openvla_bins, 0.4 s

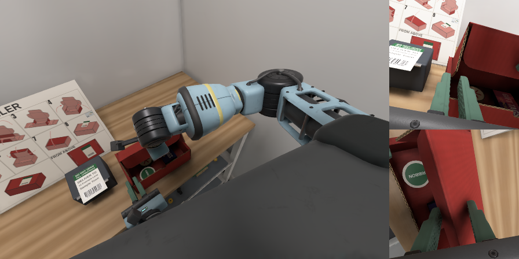R -146 55 547, -26 29 92, -54 -84 11, 38. L -196 170 520, -59 -57 57, 80 -48 35, 13. Base. Head -25 52. Camera 614, 0 -62 -79

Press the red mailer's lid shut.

134 142 136 155 112 140 85 102 146 104 127 129 128 73 128 128 128 128 128
